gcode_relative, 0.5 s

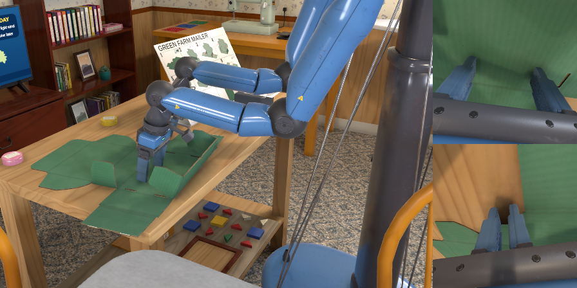R 569 -140 783, 33 2 -94, -90 31 -31, 16. L 569 101 778, 20 -6 -98, 28 96 0, 80. Base. Camera 303 1138 1343, 7 -90 -42, -100 -8 -1

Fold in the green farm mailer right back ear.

T1 G91 G1 X7.6 Y23.6 Z34.0 A12.4 B-3.3 C0.0 S15.3
T2 G91 G1 X0.0 Y0.0 Z0.0 A0.0 B0.0 C0.0 S80.3
M100 (base) -0.1 0.1 0.0
